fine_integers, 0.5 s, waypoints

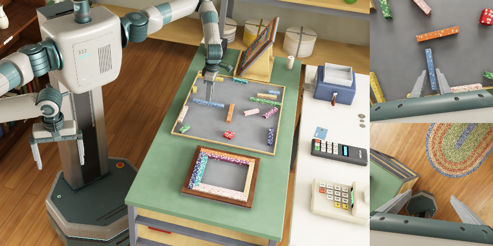R 491 -360 271, -1 0 -100, -47 -88 0, 128. L 307 510 54, 0 0 -100, 56 -83 0, 29. Base. Camera 1532 -737 1341, -57 51 -64, 64 77 4
49116,-36042,27116,30468,-7542,-88,12800,30654,51013,5405,30041,9176,-4,2948,0,0,0

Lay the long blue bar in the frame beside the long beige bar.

49109,-36049,27110,30471,-7539,-88,12800,30552,50907,2466,30040,9183,-28,2948,-24,13,0
